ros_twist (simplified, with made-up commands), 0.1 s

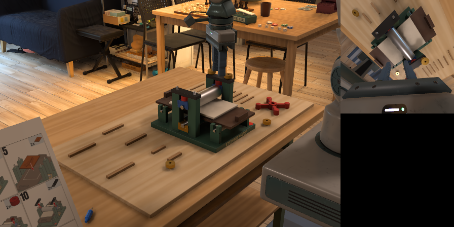R 465 -24 203, 0 0 -100, 83 -56 0, 37. Base. Camera -227 935 615, 61 -67 -42, -74 -67 -2

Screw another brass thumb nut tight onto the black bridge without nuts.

twist: {linear: {x: -0.031, y: 0.191, z: -0.022}, angular: {x: -0.02, y: -0.01, z: 1.64}}
gripper: {position: 0.037}
cmd_vel: {linear: {x: 0.000, y: 0.000}, angular: {z: 0.00}}
